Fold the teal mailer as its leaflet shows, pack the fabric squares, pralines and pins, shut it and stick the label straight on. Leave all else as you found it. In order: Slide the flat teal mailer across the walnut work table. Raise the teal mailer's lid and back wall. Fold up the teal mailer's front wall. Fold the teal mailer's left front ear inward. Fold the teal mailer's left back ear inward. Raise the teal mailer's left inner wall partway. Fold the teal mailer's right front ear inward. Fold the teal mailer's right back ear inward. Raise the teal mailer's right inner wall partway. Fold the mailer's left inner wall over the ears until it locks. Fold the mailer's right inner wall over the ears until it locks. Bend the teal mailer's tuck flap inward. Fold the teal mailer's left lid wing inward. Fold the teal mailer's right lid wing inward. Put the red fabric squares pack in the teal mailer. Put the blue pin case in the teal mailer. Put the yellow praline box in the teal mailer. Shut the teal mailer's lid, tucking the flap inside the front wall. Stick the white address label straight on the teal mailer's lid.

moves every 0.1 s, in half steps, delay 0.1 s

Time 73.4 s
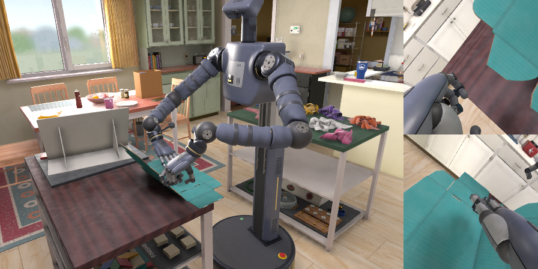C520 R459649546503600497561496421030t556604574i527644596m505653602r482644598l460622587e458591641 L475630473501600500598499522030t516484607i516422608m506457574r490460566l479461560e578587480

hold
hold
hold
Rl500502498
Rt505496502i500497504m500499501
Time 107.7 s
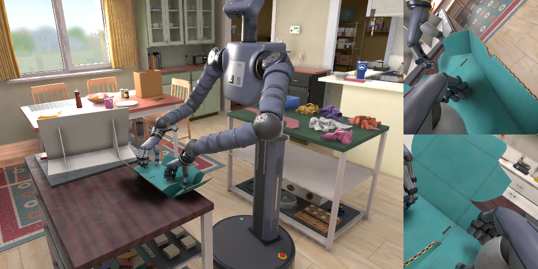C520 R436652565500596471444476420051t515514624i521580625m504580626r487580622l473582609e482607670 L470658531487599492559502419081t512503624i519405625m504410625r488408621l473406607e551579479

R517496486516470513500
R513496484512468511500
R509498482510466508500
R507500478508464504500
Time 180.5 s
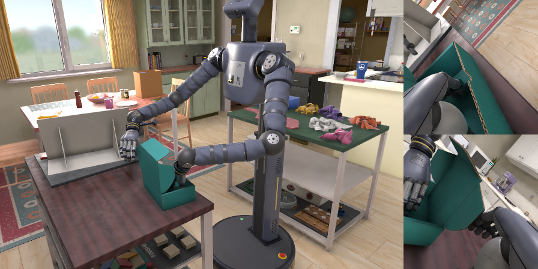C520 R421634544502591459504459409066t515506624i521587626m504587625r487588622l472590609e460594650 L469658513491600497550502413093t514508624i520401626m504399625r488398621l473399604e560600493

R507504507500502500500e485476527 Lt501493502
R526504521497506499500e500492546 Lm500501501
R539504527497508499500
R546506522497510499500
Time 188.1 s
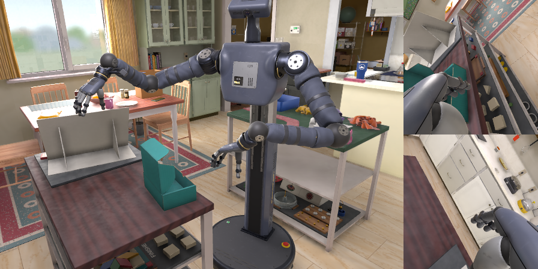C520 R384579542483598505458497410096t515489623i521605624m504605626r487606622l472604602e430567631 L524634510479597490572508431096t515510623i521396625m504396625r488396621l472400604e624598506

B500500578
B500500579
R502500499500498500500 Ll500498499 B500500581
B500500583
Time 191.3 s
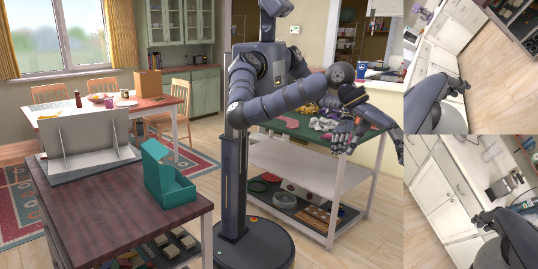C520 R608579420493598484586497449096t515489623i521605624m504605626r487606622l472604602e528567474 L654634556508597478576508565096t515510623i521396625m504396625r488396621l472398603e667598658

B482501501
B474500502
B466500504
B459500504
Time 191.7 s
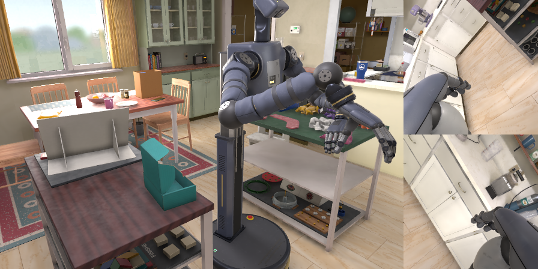C520 R601579425493599484586498448096t515489623i521605624m504605626r487606622l472604602e522567479 L647635561508597478576508564096t515510623i521396625m504396625r488396621l472398603e662598661

B453500503
B447500503
B442500503
R497498502 B438500503
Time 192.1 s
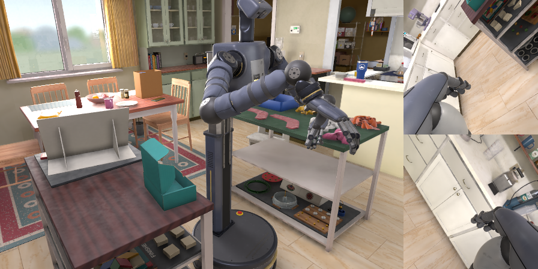C520 R584579439493599484586498449096t515489623i521605624m504605626r487606622l472604602e507567492 L631635575508597478576508564096t515510623i521396625m504396625r488396621l472398603e646598675

B435500503
B432499502
B431499502
B430499501
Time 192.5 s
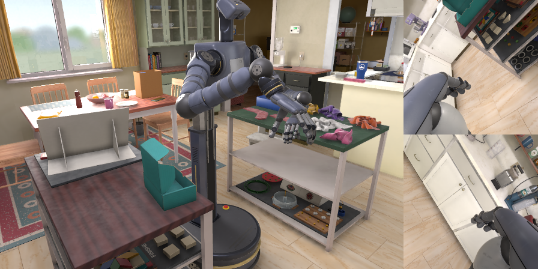C520 R562579458494599484586497449096t515489623i521605624m504605626r487606622l472604602e485567510 L608634594508597478576508565096t515510623i521396625m504396625r488396621l472398603e624598693

B431500500
B432500500
B434500501
B437499501
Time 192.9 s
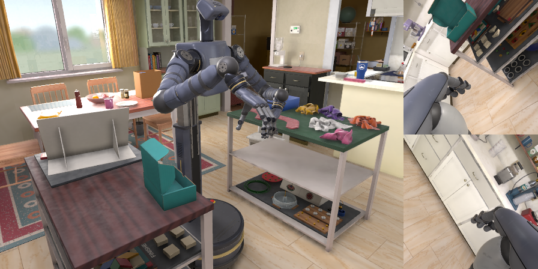C520 R538579478494599484586497449096t515489623i521605624m504605626r487606622l472604602e461567529 L584634614508597478576508565096t515510623i521396625m504396625r488396621l472398603e600598713

B441500500
B446500499
B452500499
B458500501
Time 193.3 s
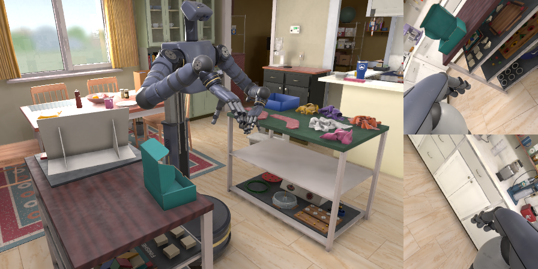C520 R519579494494598484586497449096t515489623i521605624m504605626r487606622l472604602e441567546 L565634630508597478576508565096t515510623i521396625m504396625r488396621l472398603e579598730

B464500500
B472500500
B480500500
B487500500
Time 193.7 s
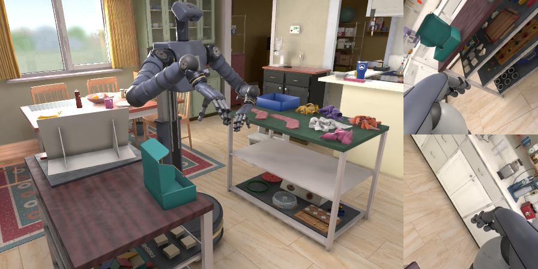C520 R508579503494598484586497449096t515489623i521605624m504605626r487606622l472604602e429567556 L553634640508597478576508565096t515510623i521396625m504396625r488396621l472398603e567598740

hold
B500500493
B501500482
L502500499 B500500469
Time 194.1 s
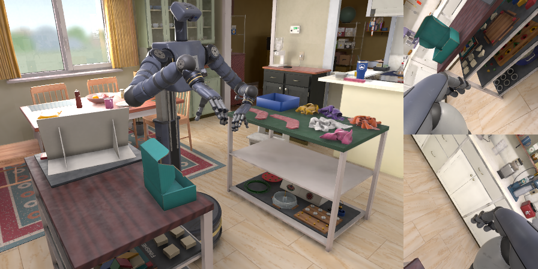C520 R505579504493598484586497448096t515489623i521605624m504605626r487606622l472604602e426567558 L552634640508597478576509564096t515510623i521396625m504396625r488396621l472398603e564598742

R493500500 L497498499 B500500459
L494498499 B500500450
R494498499 B500500442
R499500498 B500500435
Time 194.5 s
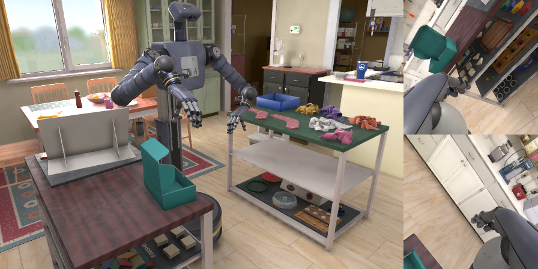C520 R479579500491598485578497438096t515489623i521605624m504605626r487606622l472604602e410567563 L544634628505597477584508553096t515510623i521396625m504396625r488396621l472398603e570598729

B500500429
B500500425
B500500424
B500500424
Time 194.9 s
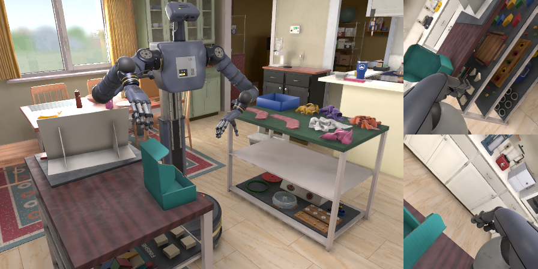C520 R437579500488599487562497422096t515489623i521605624m504605626r487606622l472604602e384567577 L528634611500597477594508534096t515510623i521396625m504396625r488396621l472398603e576598705

L500500500 B500500425
B500500429
B500500435
B500500442
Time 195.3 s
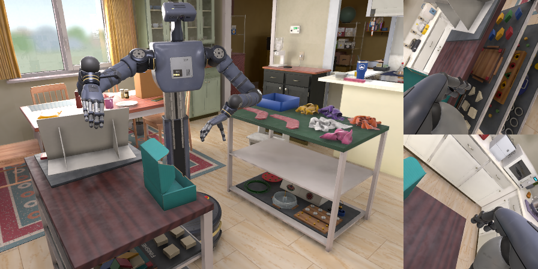C520 R395579511486599490543497410096t515489623i521605624m504605626r487606622l472604602e361567597 L509634598494597477599508512096t515510623i521396625m504396625r488396621l472398603e576598678

B500500449
B501500459
B501500470
R503500498 L503500501 B500500482
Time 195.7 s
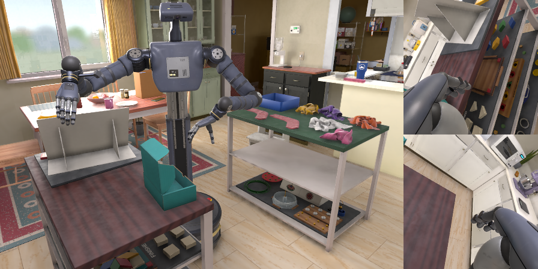C520 R370579522485599492530497405096t515489623i521605624m504605626r487606622l472604602e347567614 L495634592491597478600508497096t515510623i521396625m504396625r488396621l472398603e573598660

R506498498 B500500492
L504500502
R503498501
hold
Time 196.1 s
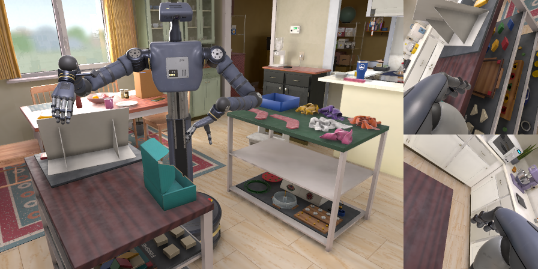C520 R366579524484599493528497404096t515489623i521605624m504605626r487606622l472604602e345567618 L493634591491597479600508495096t515510623i521396625m504396625r488396621l472398603e572598656

hold
hold
R500500500
hold
hold
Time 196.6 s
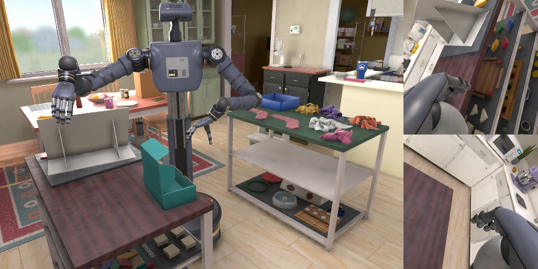C520 R367579524484599493528497404096t515489623i521605624m504605626r487606622l472604602e345567618 L493634591491597479600508495096t515510623i521396625m504396625r488396621l472398603e572598657

hold
R460500527t500502501i500497501r500499500l500499501
R421500551502502499500t500506502i500495502m500499500
R404500565503502498500t500501501i500497501
R405500563503502498500i500501500m500498500
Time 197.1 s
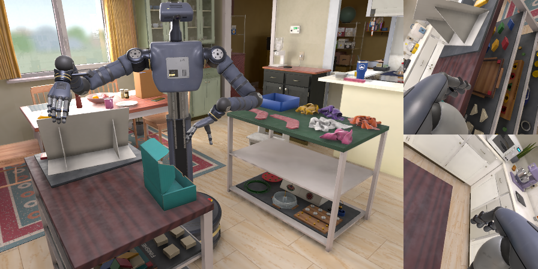C520 R358579529484599493527498404096t515490624i521603625m504605626r487605622l472604603e340565625 L494635591491597479600509495096t515510623i521396625m504396625r488396621l472398603e572598657

R409500558503502498500
R415500557i500503499
R420500553502502499500e476476564
R424502551e493516541
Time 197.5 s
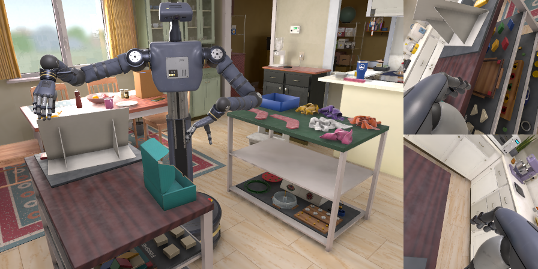C520 R338580542486599496526499403096t515490623i521603625m504604626r487604622l472602603e330556642 L493634591491597479600508495096t515510623i521396625m504396625r488396621l472398603e572598657

R420512553504502499500e502540532
R411518555504504499500e506544527
R409526554502504499500e508544523
R409534554501502497500e509536521
